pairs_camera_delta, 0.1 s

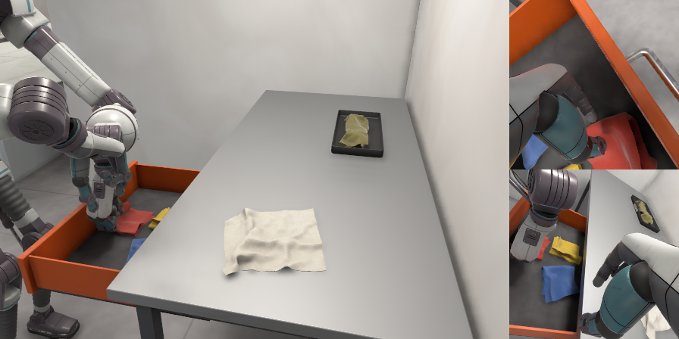R -308 54 868, 0 89 45, 50 -39 77, 31, tips 21 23 153, 22 93 154, 9 55 92. L -395 140 1187, 13 53 84, 19 -84 50, 15, tips 21 -33 153, 23 -83 155, 9 -54 93. Base. Camera 1435, 0 -90 -44

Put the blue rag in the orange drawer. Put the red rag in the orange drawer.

R: position x=+0 y=+0 z=+0 grip=+1 thumb thumb_x=+0 thumb_y=+0 thumb_z=+0 index index_x=-1 index_y=+0 index_z=+0 middle middle_x=+0 middle_y=+0 middle_z=+0 | L: position x=+1 y=-9 z=-7 rotation rx=-1.0 ry=-0.1 rz=+0.2 grip=+9 thumb thumb_x=+0 thumb_y=+6 thumb_z=+0 index index_x=-1 index_y=-6 index_z=+0 middle middle_x=+0 middle_y=+0 middle_z=+0 | base forward=+0 left=+0 turn_left=+0.0
